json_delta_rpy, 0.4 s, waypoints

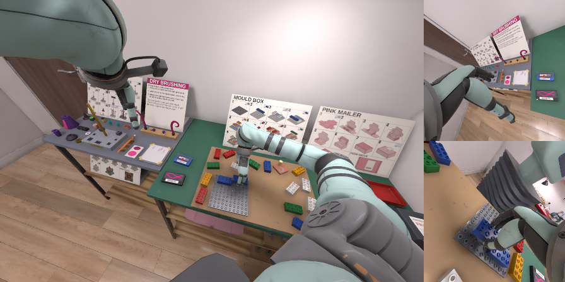R 335 -355 66, 0 0 -100, -73 69 0, 27, tips 12 18 105, 18 58 106, 3 59 105. L 475 -43 398, 0 0 -100, -100 0 0, 81, tips 13 10 103, 18 -89 104, 3 -90 105. Base. Camera 123 -47 594, 61 -41 -67, -52 -85 5

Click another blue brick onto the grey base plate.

{"right": {"position": {"x": -0.6, "y": -0.2, "z": -3.8}, "rotation": {"roll": -0.1, "pitch": -0.1, "yaw": -0.1}, "grip": 0.15, "thumb": {"thumb_x": 1.0, "thumb_y": 12.0, "thumb_z": -2.2}, "index": {"index_x": -0.4, "index_y": -8.7, "index_z": -2.0}, "middle": {"middle_x": 0.1, "middle_y": -3.7, "middle_z": -1.0}}, "left": {"position": {"x": 0.0, "y": 0.0, "z": -0.1}}}
